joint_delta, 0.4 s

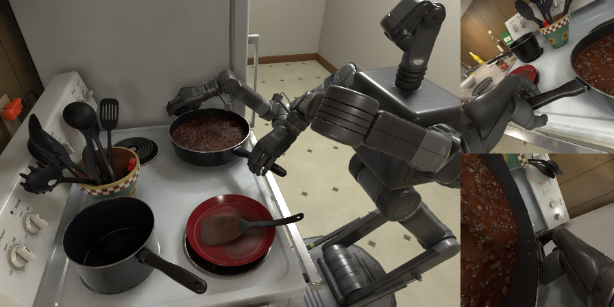R joints 35 32 2 100 28 -64 -24, 620 -403 67, 52 -32 -79, 84 36 41, 73, tips 15 3 125, 23 91 126, 7 92 126, -10 40 66, -22 39 59. L joints 121 2 -108 118 71 -96 148, 403 -28 76, 24 -6 -97, -85 -49 -18, 46, tips 15 -16 124, 21 -76 125, 4 -77 125, -12 -78 121, -28 -78 109. Torso joints 260. Camera 623 646 655, -15 -78 -61, -98 19 0

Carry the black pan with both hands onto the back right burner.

R500500500500500500500495t500506500i500501500m500500500r500500500l500500500 L500500500500500500500486t500494500i500508500m500508500r500508500l500508500
